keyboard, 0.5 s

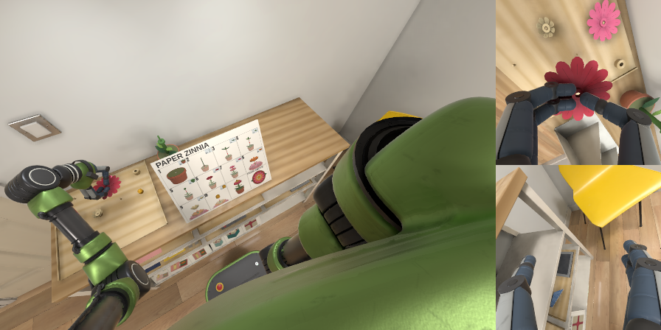R 442 859 368, 42 63 65, 62 33 -71, 126, tips 0 -75 146, 12 74 147, -12 74 147. L -523 639 300, 1 99 11, 11 -11 99, 4, tips 0 11 129, 12 -12 131, -12 -10 131. Base. Camera 1660, 0 85 53, 100 0 0

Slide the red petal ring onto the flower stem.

L> d55 r23 w90 q1 x4
